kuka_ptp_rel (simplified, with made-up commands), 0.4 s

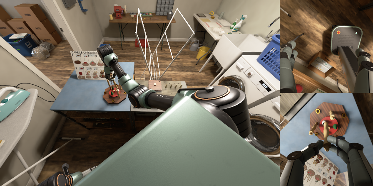R joints 45 -6 70 -5 -107 -106, 650 -189 1064, 15 0 -99, -30 95 -5, 8, tips 0 -14 145, 12 10 146, -12 13 147. L joints -36 5 138 2 -102 92, 225 257 924, 0 4 -100, -3 -100 -4, 126, tips 0 75 145, 12 -74 147, -12 -74 147. Torso joints 846. Base. Camera 110 -43 1597, 45 -35 -82, -61 -79 0

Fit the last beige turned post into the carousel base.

R: PTP_REL {A1 2.81, A2 -3.13, A3 -11.07, A4 3.83, A5 6.06, A6 -4.34}
R: GRIP(0.0)
